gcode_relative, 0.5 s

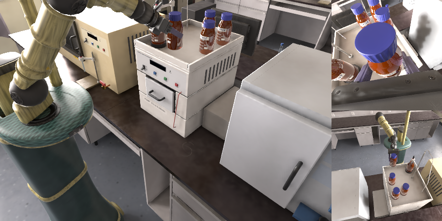R 283 555 567, 31 75 -58, 93 -38 0, 66. Camera 819 -251 951, -45 62 -65, 81 58 -1

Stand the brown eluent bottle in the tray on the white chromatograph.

G91 G1 X22.0 Y52.7 Z-35.2 A0.2 B-0.1 C0.0 S55.5
